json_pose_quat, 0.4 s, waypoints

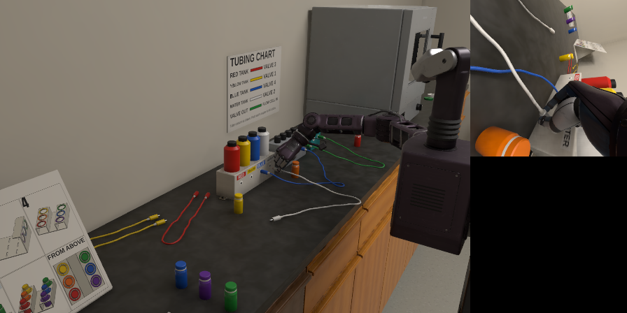R 606 -296 47, 49 -5 -87, 1 100 -5, 3, tips 13 28 105, 13 50 106, 5 37 57, -8 34 51, -18 33 46. Base. Camera -102 1035 653, 53 -77 -35, -83 -56 1
{"arm": {"position": [0.606, -0.296, 0.047], "rotation": [0.256, -0.002, 0.966, -0.025], "gripper": 0.003, "thumb": [0.013, 0.028, 0.105], "index": [0.013, 0.050, 0.106], "middle": [0.005, 0.037, 0.057], "ring": [-0.008, 0.034, 0.051], "little": [-0.018, 0.033, 0.046]}, "base": [0.000, 0.000, 0.000]}

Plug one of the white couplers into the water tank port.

{"arm": {"position": [0.604, -0.298, 0.057], "rotation": [0.225, -0.012, 0.973, -0.042], "gripper": 0.000, "thumb": [0.014, 0.036, 0.103], "index": [0.014, 0.043, 0.104], "middle": [0.005, 0.036, 0.056], "ring": [-0.008, 0.034, 0.049], "little": [-0.018, 0.034, 0.045]}}
